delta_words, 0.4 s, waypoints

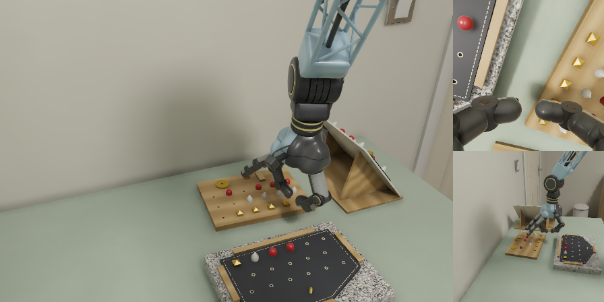R 142 564 738, -5 100 6, -63 -7 77, 14, tips 0 -20 158, 30 121 160, 0 17 160, -30 123 158. Camera 640, 0 52 86, 100 0 0

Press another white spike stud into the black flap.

R right 20 down 14 away 109 tipaway 1 ccw 18 tipleft 1 close 1t500500500i500503497m500500500r500500500
